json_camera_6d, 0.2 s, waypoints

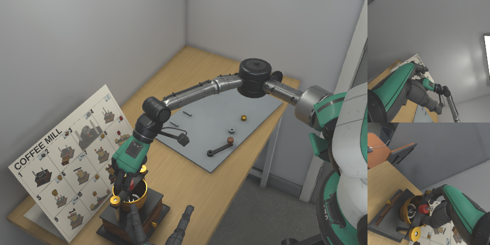R -150 161 1125, -21 65 73, -49 58 -65, 38, tips 15 20 124, 24 73 126, 6 74 126, -10 39 64, -22 40 59. L -46 182 829, 6 -80 60, 99 -3 -14, 96, tips 15 12 123, 21 -106 124, 4 -106 125, -13 -107 122, -28 -104 102. Base. Camera 1096, 0 -73 -69
{"right": {"position": [-0.150, 0.161, 1.125], "rotation": [0.846, 0.495, -0.197, -0.491, 0.581, -0.650], "gripper": 0.038, "thumb": [0.015, 0.020, 0.124], "index": [0.024, 0.073, 0.126], "middle": [0.006, 0.074, 0.126], "ring": [-0.010, 0.039, 0.064], "little": [-0.022, 0.040, 0.059]}, "left": {"position": [-0.046, 0.182, 0.829], "rotation": [-0.126, -0.599, -0.791, 0.990, -0.029, -0.135], "gripper": 0.096, "thumb": [0.015, 0.012, 0.123], "index": [0.021, -0.106, 0.124], "middle": [0.004, -0.106, 0.125], "ring": [-0.013, -0.107, 0.122], "little": [-0.028, -0.104, 0.102]}, "base": [0.000, 0.000, 0.000]}

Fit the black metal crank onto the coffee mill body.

{"right": {"position": [-0.132, 0.130, 1.104], "rotation": [0.810, 0.544, -0.221, -0.524, 0.502, -0.688], "gripper": 0.039, "thumb": [0.015, 0.020, 0.124], "index": [0.024, 0.073, 0.126], "middle": [0.006, 0.074, 0.126], "ring": [-0.010, 0.040, 0.066], "little": [-0.021, 0.039, 0.060]}, "left": {"position": [-0.046, 0.182, 0.828], "rotation": [-0.125, -0.599, -0.791, 0.990, -0.029, -0.135], "gripper": 0.096, "thumb": [0.015, 0.012, 0.123], "index": [0.021, -0.106, 0.124], "middle": [0.004, -0.106, 0.125], "ring": [-0.013, -0.107, 0.122], "little": [-0.028, -0.104, 0.102]}, "base": [0.000, 0.000, 0.000]}
